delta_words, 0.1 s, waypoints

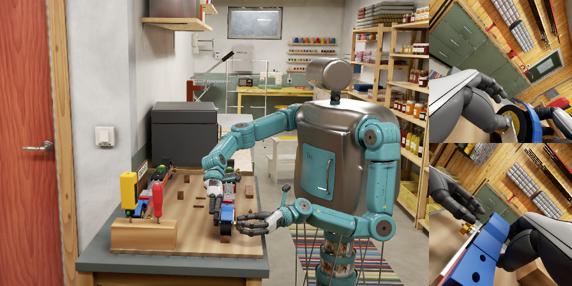R 11 542 1349, -2 94 -35, -5 -35 -94, 7, tips 16 31 124, 16 62 125, 7 45 62. L 89 532 1322, -100 -2 6, 6 -18 98, 31, tips 11 -26 123, 24 -72 125, 7 -73 125. Base. Camera 1495, 0 21 98, 100 -1 0

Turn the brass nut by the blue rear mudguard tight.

R right 2 down 1 tipaway 1 tipright 1 close 7t505519494i503481493m500500500 L down 18 away 13 tipright 1 close 1t486500498i500500500 B500500500
